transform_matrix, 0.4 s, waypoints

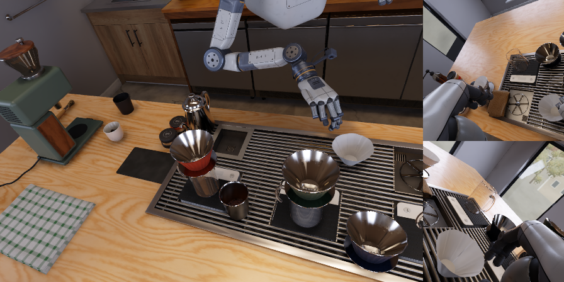R 439 -152 113, 39 -5 -92, 91 -9 39, 25, tips 15 27 124, 24 67 126, 6 67 125, -10 41 66, -21 39 60. L 381 -44 418, 0 0 -100, -100 0 0, 96, tips 15 12 123, 21 -106 124, 4 -106 125, -13 -107 122, -28 -104 102. Camera 913 -586 702, -71 14 -69, 38 90 -20
right matrix: 0.102 0.915 0.391 0.439 0.995 -0.090 -0.049 -0.152 -0.010 0.394 -0.919 0.113; gripper: 0.025; thumb: 0.015 0.027 0.124; index: 0.024 0.067 0.126; middle: 0.006 0.067 0.125; ring: -0.010 0.041 0.066; little: -0.021 0.039 0.060
left matrix: 0.000 -1.000 0.000 0.381 -1.000 0.000 0.001 -0.044 -0.001 0.000 -1.000 0.418; gripper: 0.096; thumb: 0.015 0.012 0.123; index: 0.021 -0.106 0.124; middle: 0.004 -0.106 0.125; ring: -0.013 -0.107 0.122; little: -0.028 -0.104 0.102

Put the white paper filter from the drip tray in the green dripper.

right matrix: 0.117 0.876 0.469 0.437 0.993 -0.098 -0.065 -0.116 -0.011 0.473 -0.881 0.095; middle: 0.006 0.066 0.125; ring: -0.010 0.040 0.066
left matrix: 0.000 -1.000 -0.001 0.381 -1.000 0.000 0.001 -0.043 -0.001 0.001 -1.000 0.417
